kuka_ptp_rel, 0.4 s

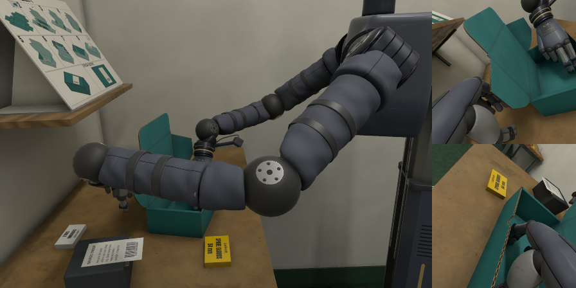R joints 53 11 -74 77 75 -56 -38, 478 100 16, 1 2 -100, -4 100 2, 84, tips 16 -6 124, 24 93 126, 6 93 125, -10 40 65, -21 39 59. L joints 42 46 -28 67 102 -74 -70, 597 316 124, 12 -26 -96, -38 88 -29, 31, tips 15 -24 125, 21 -70 126, 4 -70 125, -12 -71 122, -28 -72 109. Torso joints 724. Base. Camera 174 928 487, 29 -91 -31, -96 -29 -4

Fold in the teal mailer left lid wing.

R: PTP_REL {A1 -0.01, A2 0.05, A3 0.02, A4 0.06, A5 0.01, A6 0.00, A7 -0.01}
R: GRIP(68.4)
L: PTP_REL {A1 -15.44, A2 8.14, A3 7.21, A4 17.74, A5 4.20, A6 9.78, A7 6.75}
L: GRIP(31.9)
